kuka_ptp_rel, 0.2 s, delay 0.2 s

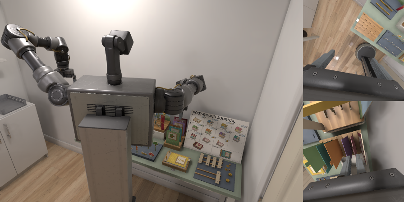R joints 86 29 -115 57 -65 12 -129, 626 -367 992, -1 1 -100, 94 -35 -1, 15. L joints -24 133 24 117 -65 31 142, 426 436 1291, 0 0 -100, 0 -100 0, 110. Torso joints 918. Base. Camera -719 -216 1797, 89 6 -45, 8 -100 3

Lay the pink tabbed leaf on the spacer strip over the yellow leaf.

R: PTP_REL {A1 0.02, A2 -0.10, A3 -0.02, A4 -0.09, A5 -0.06, A6 0.05, A7 0.02}
L: PTP_REL {A1 -0.14, A2 0.03, A3 -0.04, A4 -0.21, A5 0.04, A6 0.02, A7 -0.15}
